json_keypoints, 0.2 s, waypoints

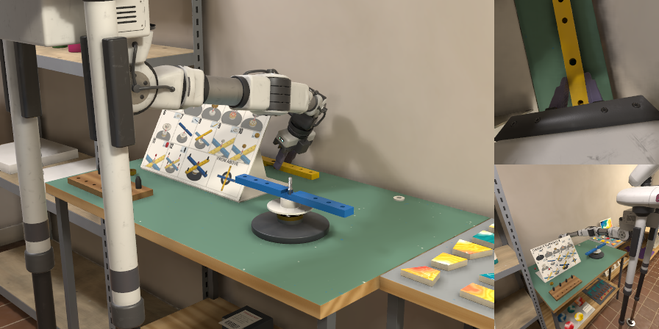R 911 237 18, 2 50 -87, 100 -1 1, 30. Base. Camera -483 -1117 603, 65 70 -29, 73 -68 -2
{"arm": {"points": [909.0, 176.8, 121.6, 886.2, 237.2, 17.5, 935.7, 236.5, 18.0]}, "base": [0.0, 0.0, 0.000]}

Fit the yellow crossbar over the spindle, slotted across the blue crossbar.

{"arm": {"points": [908.5, 174.2, 127.0, 891.7, 234.6, 23.0, 929.0, 234.1, 23.4]}, "base": [-0.1, 0.0, 0.000]}
